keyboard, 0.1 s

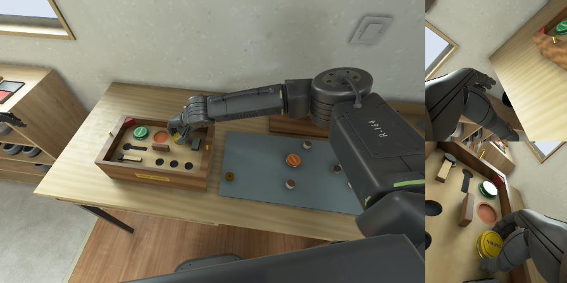R -110 522 392, 1 100 2, -78 0 62, 47, tips 13 10 105, 20 69 105, 5 69 106, -9 36 47, -18 35 43. L -539 403 297, 0 100 0, -11 0 -99, 81, tips 13 10 103, 18 -89 104, 3 -90 105, -11 -90 102, -24 -88 86. Base. Head -9 54. Camera 1494, 0 81 58, 100 0 0

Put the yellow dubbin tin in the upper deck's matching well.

R> z10 thumb 0 -2 0 index 0 1 0 middle 0 2 0 ring 0 -1 2 little 0 0 2
